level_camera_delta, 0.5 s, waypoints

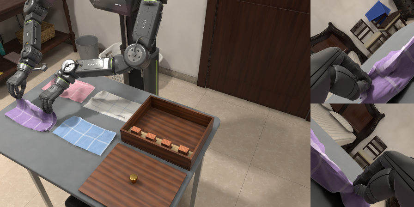R -606 784 931, -13 92 -36, -32 -39 -87, 0, tips 13 33 103, 18 40 105, 3 37 105, -10 38 102, -24 40 92. L -461 783 850, -24 92 -31, 57 39 72, 0, tips 12 -36 102, 18 -38 104, 3 -40 106, -11 -38 102, -23 -40 92. Base. Camera 848, 0 66 75, 100 0 0

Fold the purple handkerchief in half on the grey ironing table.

R520531537489501504501t504531482i497480489m501491494r500500500l500501500 L521532536492500507500t505472483i496519489m502512493r500499500l500500500 B500500500
